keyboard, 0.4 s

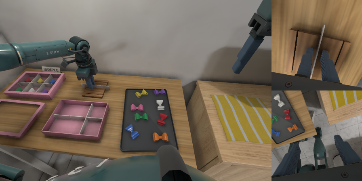R 252 163 218, 0 100 0, 98 0 -21, 68. L -224 461 484, -1 100 -1, 12 1 99, 18. Base. Head 12 46. Camera 494, 0 72 69, 100 0 0

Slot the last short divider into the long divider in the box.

L> f3 w1 x18
